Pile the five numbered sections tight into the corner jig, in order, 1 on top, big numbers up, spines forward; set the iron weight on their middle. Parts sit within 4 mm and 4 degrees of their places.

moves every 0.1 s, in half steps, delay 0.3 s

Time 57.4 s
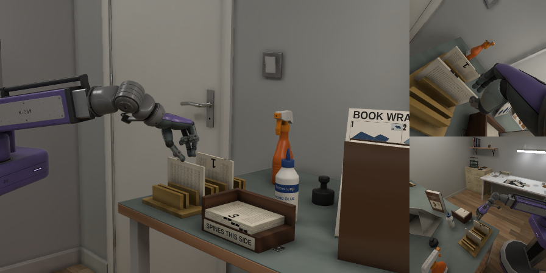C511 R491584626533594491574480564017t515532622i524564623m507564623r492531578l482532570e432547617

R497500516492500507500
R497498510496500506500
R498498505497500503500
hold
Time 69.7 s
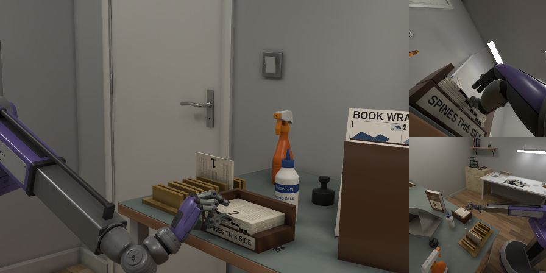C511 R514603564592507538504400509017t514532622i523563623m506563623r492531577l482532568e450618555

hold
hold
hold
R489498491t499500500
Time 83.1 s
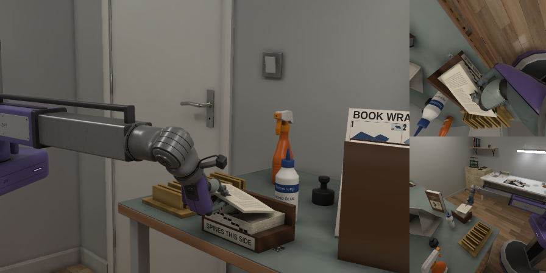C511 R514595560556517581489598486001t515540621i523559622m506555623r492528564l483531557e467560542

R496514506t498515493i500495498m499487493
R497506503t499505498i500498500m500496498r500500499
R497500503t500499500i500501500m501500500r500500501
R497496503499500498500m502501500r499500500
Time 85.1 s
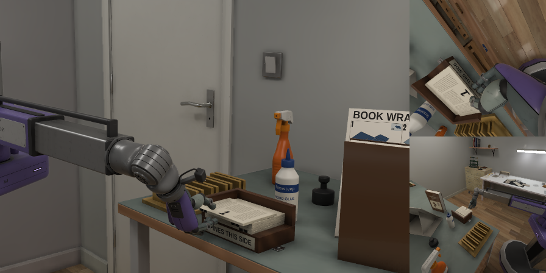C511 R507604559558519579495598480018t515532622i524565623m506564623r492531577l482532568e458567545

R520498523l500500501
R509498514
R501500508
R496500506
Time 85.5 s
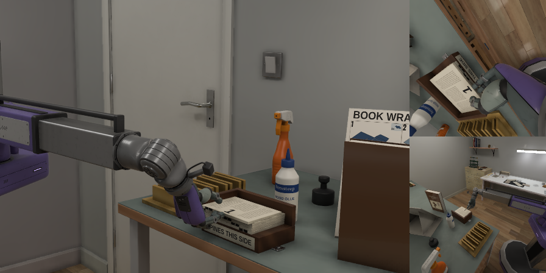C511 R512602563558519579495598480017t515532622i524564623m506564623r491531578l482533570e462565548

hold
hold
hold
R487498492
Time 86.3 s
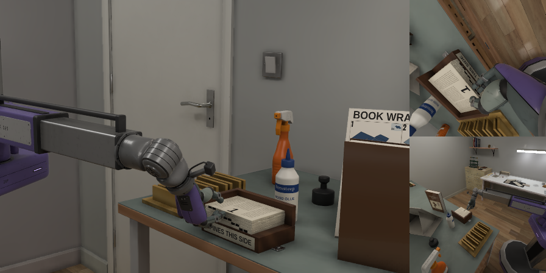C511 R511602564558519579495598480017t515532622i524563623m506564623r491531578l482532570e462565550

R494458502470480491500t500491500i500509500m500509500
R503454509470478491500t500489500i500510500m500510500
R510450516469478490500t500489500i500511500m500510500
R517446524469478490500t500489500i500511500m500510500
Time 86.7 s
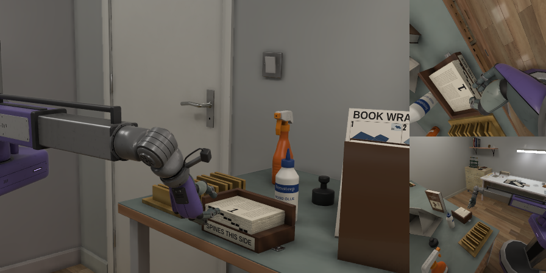C511 R508598562551528581502594466025t515528622i524567623m506568623r491531578l482532570e460560549

R523444530468478488500t500489500i500511500m500511500
R531444536468476488500t500489500i500510500m500511500
R535444541470476487500t500489500i500510499m500511500
R542442547470478487500t500491500i500508499m500508500
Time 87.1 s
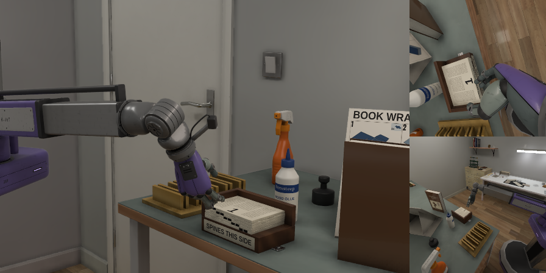C511 R510588566540544580515583447052t515515622i524581623m506581623r491531578l482532570e462548556

R545444550470478487500
R547446551470478487500
R551450554469478485500
R553452556469478485500
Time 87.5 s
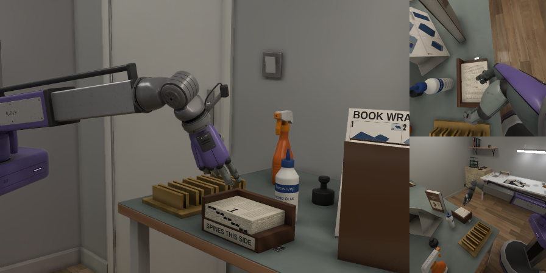C511 R519577574532558575532568434077t515502622i524593622m506593623r491531578l482532570e469536567

R554456558469478485500
R556458559469478485500
R556464559470478487500
R556470559470478487500
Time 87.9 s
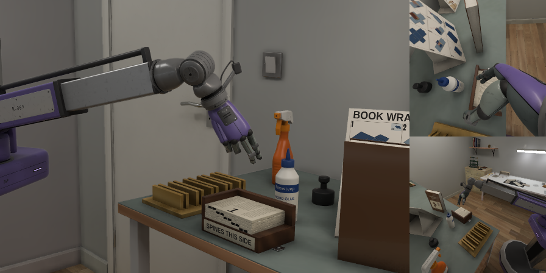C511 R530567585526572565550548428079t515501622i524594622m506594623r491531578l482532570e477527582

R554474559469478485500
R552478558469478485500
R551484554468478488500
R547490551469478490500
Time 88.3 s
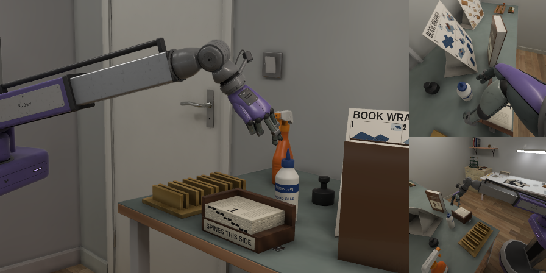C511 R542561597523582552565526429079t515501622i524594622m506594623r491531578l482532570e486521597

R544496548469478490500
R538498544471480489500
R530500538473482490500
R522500528478486493500
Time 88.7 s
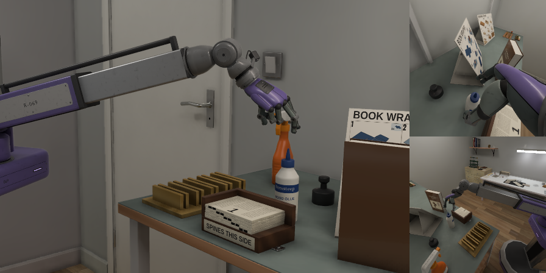C511 R553559609523591535578504438079t515501622i524594622m506594623r491531578l482532570e493520611

R515502518485490494500
R508500512490494497500
R505500507495496498500
hold
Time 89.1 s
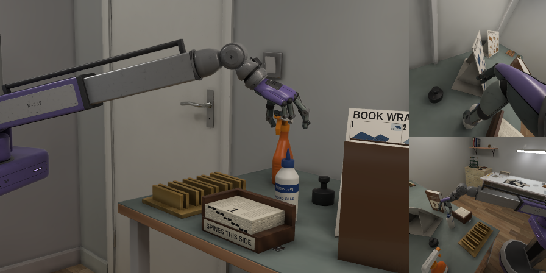C511 R560559615525594521585489448079t515501622i524594622m506594623r491531578l482532570e497522621

hold
R495496498500500500500
hold
R497498499
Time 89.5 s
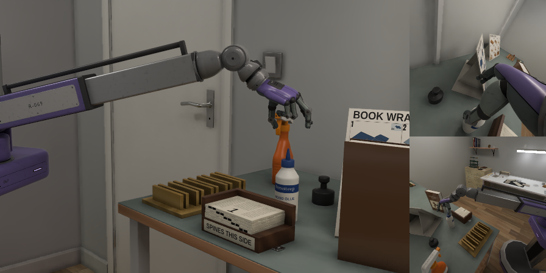C511 R561560617526595519586486451079t515501622i524594622m506594623r491531578l482532570e498523623

hold
hold
hold
hold
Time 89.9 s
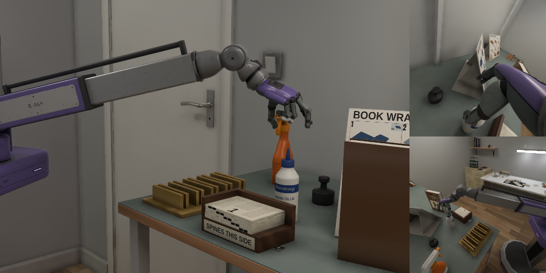C511 R561560617526595519586486451079t515501622i524594622m506594623r491531578l482532570e498523623

hold
R497496497
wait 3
B501504500
B504515500
B509530500
B513543499
B514550499
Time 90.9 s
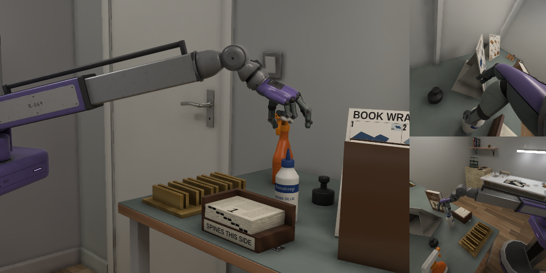C511 R561560617526595519586486451079t515501622i524594622m506594623r491531578l482532570e499523623

B514552499
B513547500
R495498498 B510535500
B506521500
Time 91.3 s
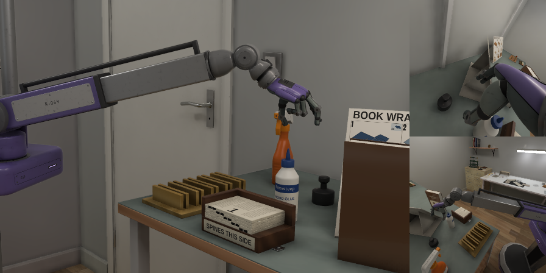C511 R571560630526595519586486451079t515501622i524594622m506594623r491531578l482532570e509523637

hold
hold
hold
hold
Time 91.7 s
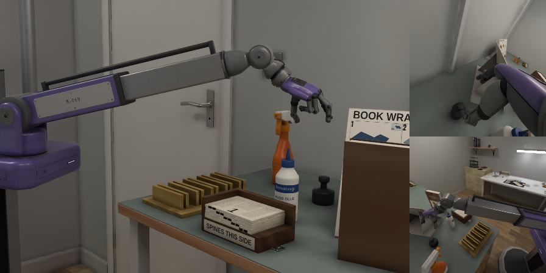C511 R581560644526595518586486451079t515501622i524594622m506594623r491531578l482532570e518523649

hold
hold
hold
R506524498
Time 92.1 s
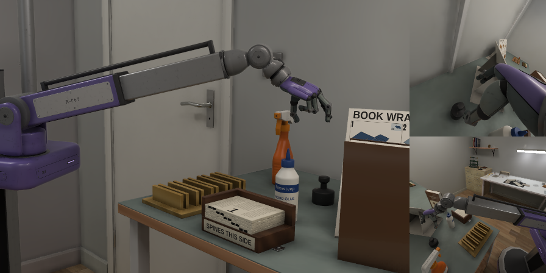C511 R580560643526595519586486451079t515501622i524594622m506594623r491531578l482532570e518523650

R514554497
R520578497
R522588497
R524594496
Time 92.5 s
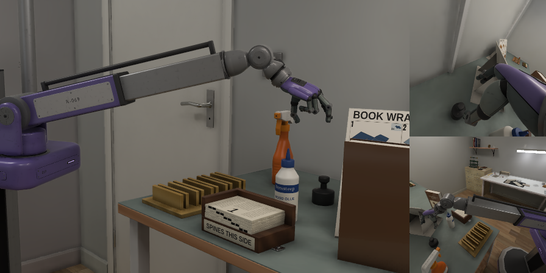C511 R581562644526595519586486451079t515501622i524594622m506594623r491531578l482532570e518525650

R524592496
R520576495
R514554497
R506534498
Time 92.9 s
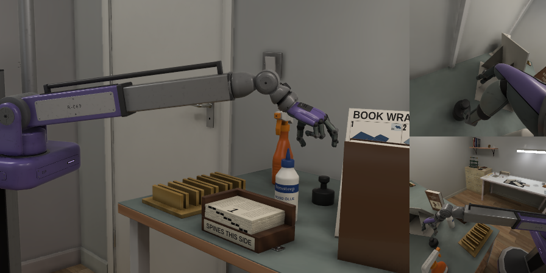C511 R586580643526595519586487451079t515501622i524594622m506594623r491531578l482532570e523541649

R501518497
R499508498
hold
hold
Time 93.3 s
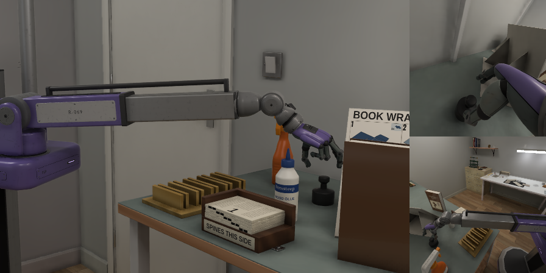C511 R590594643526595519586486451079t515501622i524594622m506594623r491531578l482532570e527552649

hold
hold
R497526497
R496558495
R497574497
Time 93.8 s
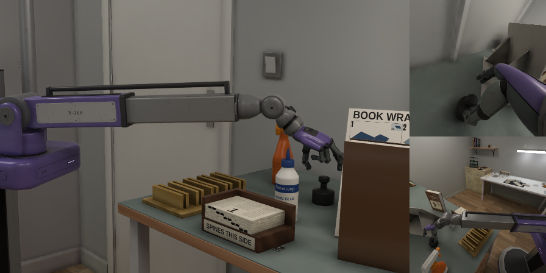C511 R590595643526595519586486451079t515501622i524594622m506594623r491531578l482532570e527554649

R497572499
R497558499
R497540499
R496520499
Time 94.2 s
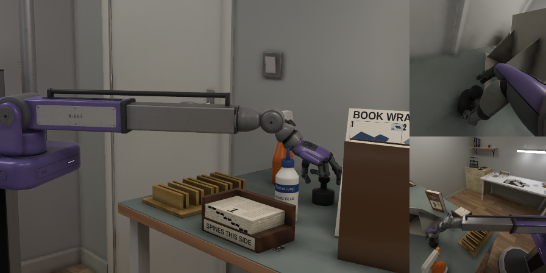C511 R590607642526595519586486451079t515501622i524594622m506594623r491531578l482532570e527562649

R496510499
R497502499
hold
Rt500502500i500498500m500498500
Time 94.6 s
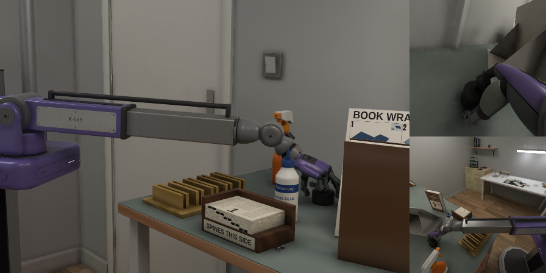C511 R590615642526595519586486451079t515501622i524594622m506594623r491531578l482532570e527571649

Rt500505500i500495501m500495500
Ri500497501
Rt500504500i500495501m500495500
Rt500503500i500493500m500495500
Rt500503500i500495500m500495500
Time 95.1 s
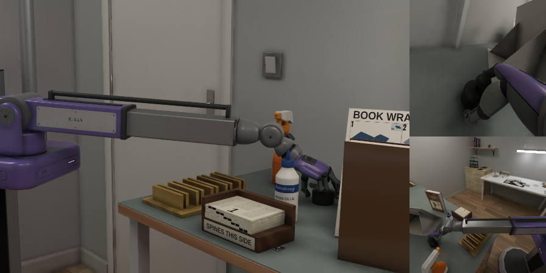C511 R590616642526595519586486451073t515504622i524591622m506591623r491531578l482532570e527572649

Rt500503500i500501500m500495500
Rt500503500m500499500
Rt500503500
Rt500503500m500501500
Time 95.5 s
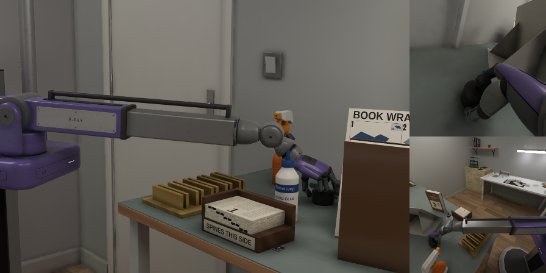C511 R590616642526595519586486451064t515508622i524587623m506586623r491531578l482532570e527572649

Rt501515499i499492501m500491499r500499498l501500499
Rt502532493i498482500m500481496r500499496l501499496
Rt504544485i498475499m500474493l502499496
R497492499r500499496l502499496
R497484499t504544485m499474493r500499496l502500496
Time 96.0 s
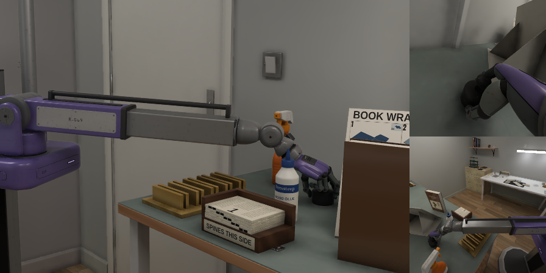C511 R590616642526595519586486451060t515511622i524587623m506585623r492531577l482532569e527572649

R496468499r500499496l501499496
R496456499t504544484r500499496l501499496
R496464499t504545483r500499496l500499496
R497476499r500499496
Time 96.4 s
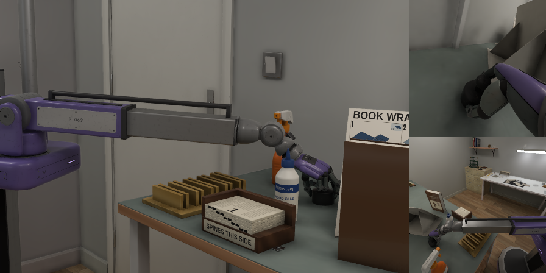C511 R590615642525595519586487451057t515512623i524585623m505584623r492530573l484531563e527571649

Rr500499496l500500498
R497490497501500497500r500500496l500501498
hold
hold
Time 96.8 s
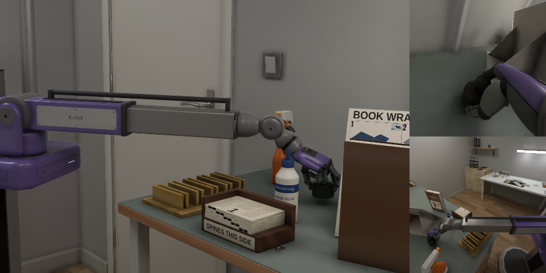C511 R590610642526595519586486451057t514512623i523584623m505583623r492529568l483530559e527566649

R478486499m501475493r500500497
R458478500498502501500
R438470498498506501500
R427466496499508503500
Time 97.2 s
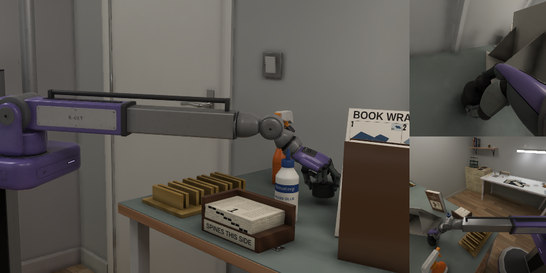C511 R590609642527595519586486450057t514512623i523584623m505584623r492529566l483531557e526566648

R413462492499508503500
R405458488498508501500
R399454482498508501500
R395454477499510503500
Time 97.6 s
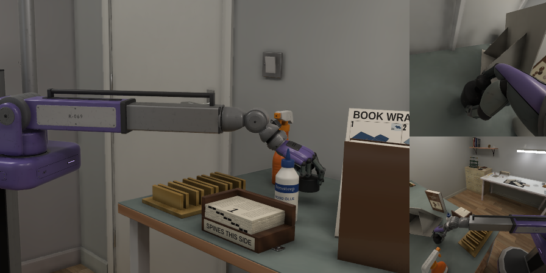C511 R577605642526595517584486447057t514512623i524584623m506584623r492528564l483531556e515563650

R396454468499512503500
R395454460498512501500
R402456449498512501500
R409458438498512501500
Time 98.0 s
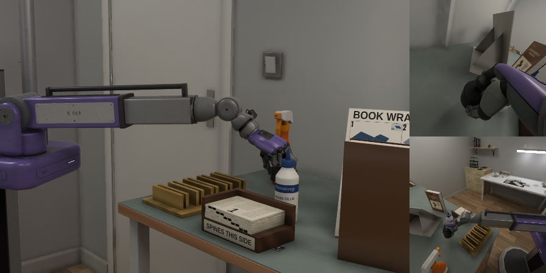C511 R556596638527595514580486442057t514512623i524584623m506583623r492528564l483531556e496556650

R424464427500514500500t506545483m499475493
R435468417500514500500
R446472406500514500500
R457476401502512499500
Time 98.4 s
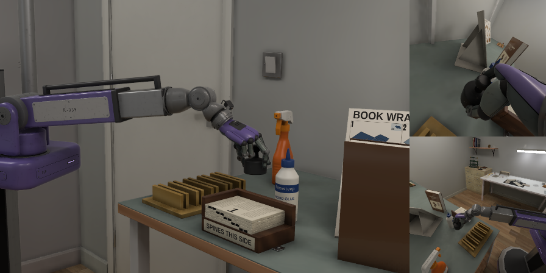C511 R537589627528595510574485435057t514512623i524584623m506583623r492528564l483531556e477550646

R468484397502512499500
R477492396500510500500
R486500399499510498500
R494506403501510497500
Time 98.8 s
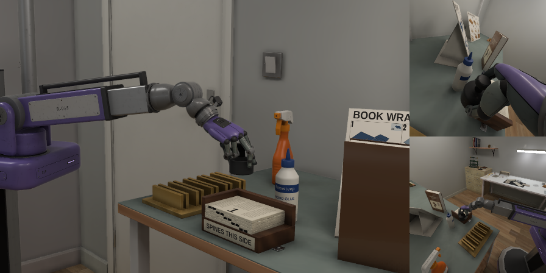C511 R527585607530595509568486428057t515512623i524584623m505583623r492528564l483531556e469546633

R500512413501508497500
R504516427500506500500
R505516447
R507514464498504501500
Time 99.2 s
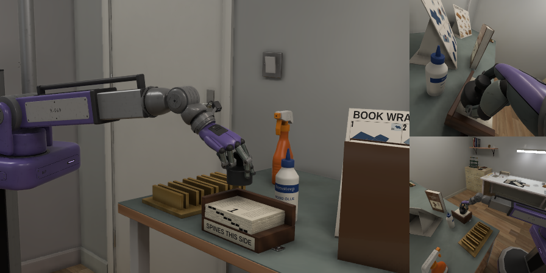C511 R525586586531595508563486423057t515512623i524584623m505583623r492528564l483531556e468547616

R504506480
R500502487
hold
R497494499
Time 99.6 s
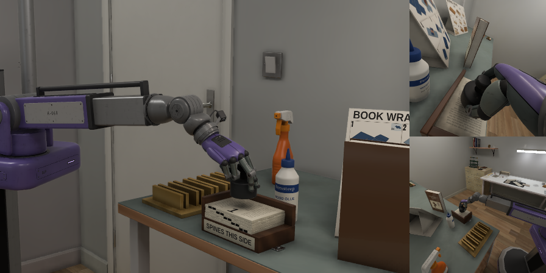C511 R527591575531595507560486422057t515512623i524584623m505583623r492528564l483531556e471550606

hold
hold
hold
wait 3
R497492503
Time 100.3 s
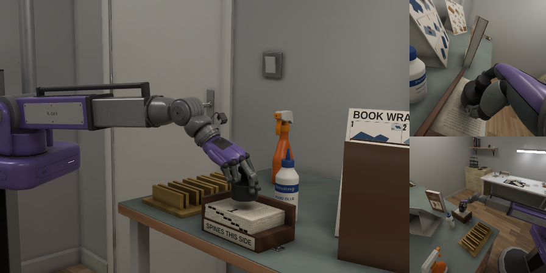C511 R527592574531595507560486421057t515512623i524584623m505583623r492528564l483531556e471551605

hold
R498494501
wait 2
R496504501502500499500
R496514501
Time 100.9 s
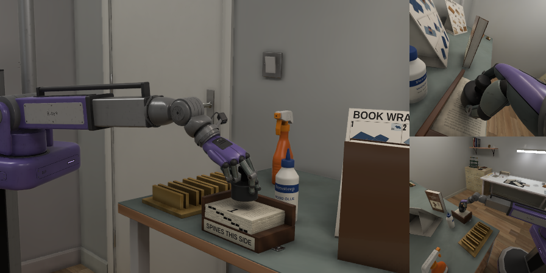C511 R527592575531595507560486421057t515512623i524584623m505583623r492528564l483531556e471551605

R497518499502500499500
R497514499
R498508501
R498504501
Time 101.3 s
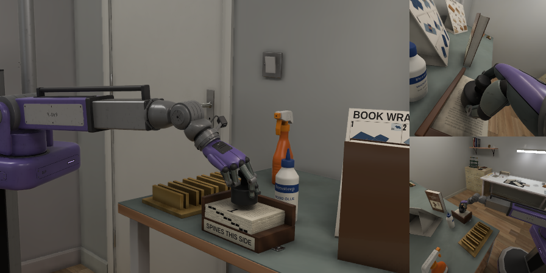C511 R527595575531595508560487421057t515512623i524584623m505583623r492528564l483531556e471553605

R498500501
hold
hold
R498502501500500500500t502524495i499489500m500487498r500500499
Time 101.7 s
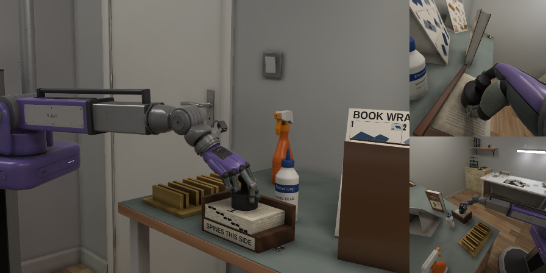C511 R527597574531595508560487421057t515512623i524584623m505583623r492528564l483531556e472556605

Rt499500500i500499500m500499500r500499500
Rt500499500i500501500m500501500r499500500
Rr500500499
Rt499500500m500501500r500501500
Rt500499500i499500500
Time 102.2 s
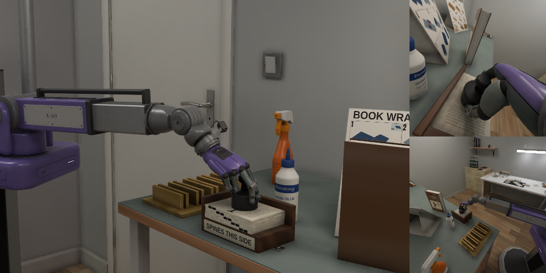C511 R527597574531595508560487421059t516511623i524586623m505585623r492528565l483531557e472556604

Rt500496500i500503500m500504500l500500501
Rt500491499i500509498m500508500r499501504l500500502
Rt500493499i500511497m501507500r499501506l500500509
Ri500506499m501503500l500499508
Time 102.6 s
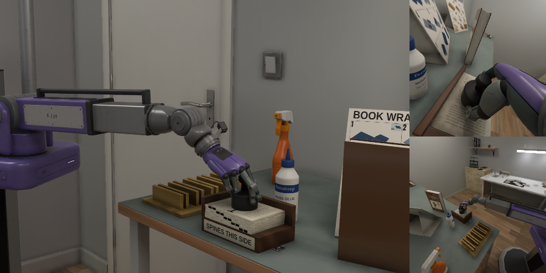C511 R527598574531595508560487421064t515509623i524588623m505587623r492529565l483531557e472556604

Ri500501500r500501503l500501508
Ri500498501r500501503
Rt500501500i500497501r500501503l500502505
Rr500501503l500501504
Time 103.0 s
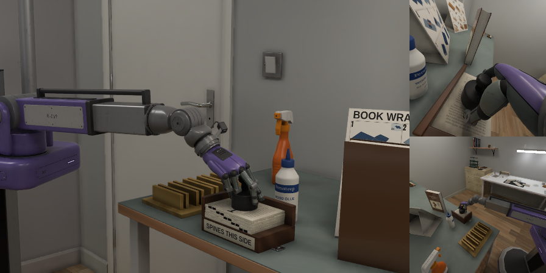C511 R527598575531595508560487421079t515502622i524598621m506593623r491530572l482530564e472556605

R498488501i500497501r500500502
R498472501r500500502l500501502
R496448501
R495422498
R491404493
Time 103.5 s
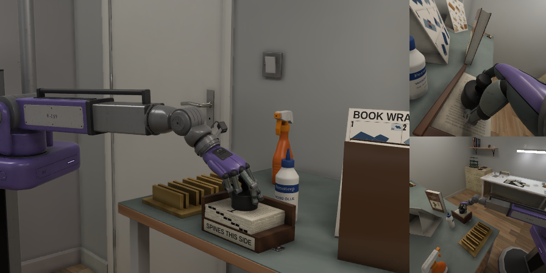C511 R527597575531595508560487421077t515503622i524594622m506593623r492531577l482532569e472556605

R482400485
R477408483
R476426481
R480448484
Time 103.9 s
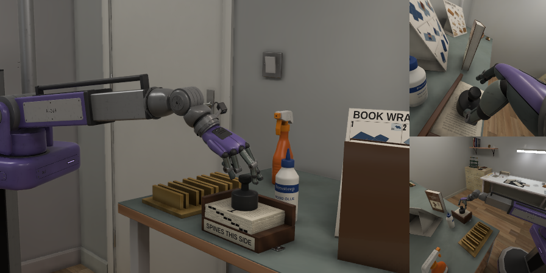C511 R527583574531595508560487421076t515503622i524593622m506593623r492531578l482533570e471544604

R485470488
R492484496
hold
hold
